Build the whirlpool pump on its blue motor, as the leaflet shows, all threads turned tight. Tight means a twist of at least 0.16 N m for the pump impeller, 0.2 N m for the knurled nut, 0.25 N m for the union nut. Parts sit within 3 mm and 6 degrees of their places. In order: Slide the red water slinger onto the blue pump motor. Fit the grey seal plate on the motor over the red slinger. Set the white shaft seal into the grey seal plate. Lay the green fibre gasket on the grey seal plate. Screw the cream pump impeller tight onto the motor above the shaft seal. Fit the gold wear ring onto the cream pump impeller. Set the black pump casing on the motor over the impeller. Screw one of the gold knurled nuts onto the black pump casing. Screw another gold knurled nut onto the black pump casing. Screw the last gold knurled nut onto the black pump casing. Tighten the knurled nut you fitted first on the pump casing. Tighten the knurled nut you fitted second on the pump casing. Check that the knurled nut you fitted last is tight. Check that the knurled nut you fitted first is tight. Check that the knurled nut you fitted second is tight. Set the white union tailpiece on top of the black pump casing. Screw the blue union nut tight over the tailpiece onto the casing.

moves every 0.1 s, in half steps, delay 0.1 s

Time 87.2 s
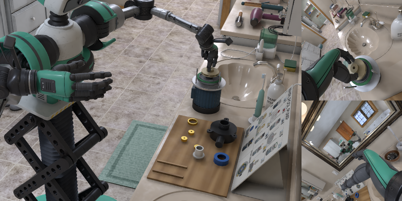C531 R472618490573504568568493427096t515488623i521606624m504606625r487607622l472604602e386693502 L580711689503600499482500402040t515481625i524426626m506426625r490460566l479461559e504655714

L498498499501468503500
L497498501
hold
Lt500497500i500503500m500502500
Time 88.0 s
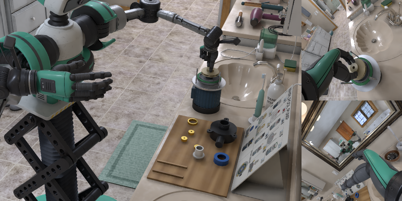C531 R472618490573504568568493427096t515488623i521606624m504606625r487607622l472604602e386693502 L579712689500600500492500400030t515475625i524431626m506430625r490460566l479461559e507656711

L498500499497554501500t500499500i500502500m500501500
L498502499497588501500t500493498i499504499m500502499r500500499
L498502499498608499500t500486496i499507498m500505498r500500497l501499498
L498502499498612499500t501482494i499510497m500508497e417498555
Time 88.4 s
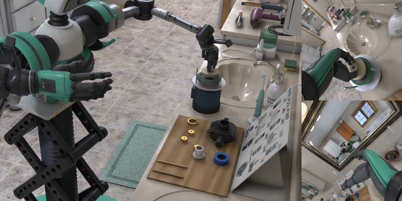C531 R472618490573504568568493427096t515488623i521606624m504606625r487607622l472604602e386693502 L579712689499600500442499419027t516474625i524432626m506432625r490460565l479461559e496655720

L498502499497612501500t501483495i499510497r500500497l501499497
L498504499497612501500t500486497r500500497e422504538
L498504499498608499500t500493499i499507499m500504499l500500498
L498504499496602498500t500495499i499506499r500499497l500500498
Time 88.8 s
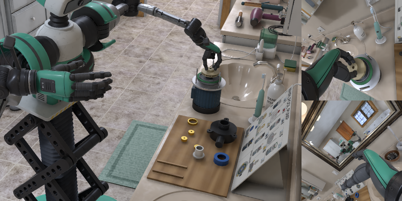C531 R472618490573504568568493427096t515488623i521606624m504606625r487607622l472604602e386694501 L579712689499600500404499474025t515472624i524433625m507432625r490460562l479460556e484655726

L498504499496596500500e476506509
L498504499497592501500
L500504500497592501500r500500501
L499504502497594501500t502493498l500500501
